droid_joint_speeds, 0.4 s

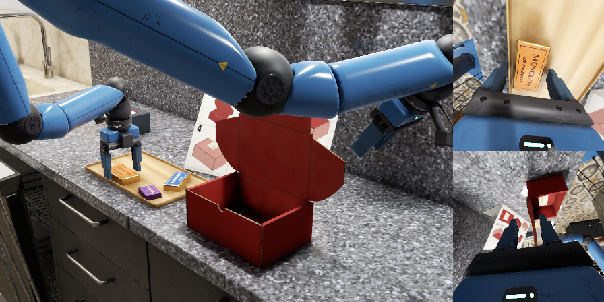R joints 17 53 47 37 -112 -105, 667 -264 258, -7 61 -79, -99 -14 -1, 45. L joints 27 9 87 0 -96 -113, 448 406 32, 0 0 -100, 100 8 0, 79. Torso joints 845. Base. Camera -51 -875 576, 52 78 -34, 83 -55 0

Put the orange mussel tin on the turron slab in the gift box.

[0.00, 0.00, -0.01, 0.00, 0.00, 0.00, 0.52, 0.00, 0.00, -0.01, 0.00, 0.00, 0.00, 0.49, 0.000, 0.000, 0.000, 0.000]
